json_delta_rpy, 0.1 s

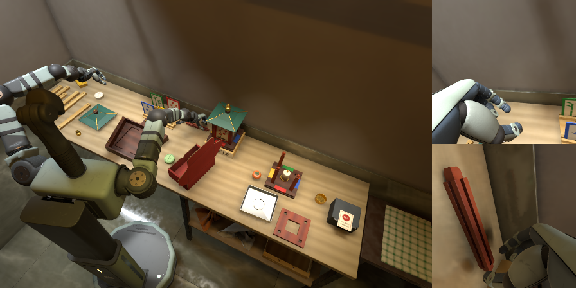R 659 -369 35, -13 -48 -87, 96 -26 0, 20, tips 12 17 104, 13 62 105, 6 37 62, -8 34 55. L 633 149 333, 22 -48 -85, -93 -36 -4, 10, tips 13 -23 104, 13 -56 105, 5 -36 63, -9 -34 56. Base. Camera -372 -518 1204, 61 4 -79, 11 -99 3

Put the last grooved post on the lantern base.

{"right": {"position": {"x": 0.5, "y": -0.8, "z": -6.6}}}
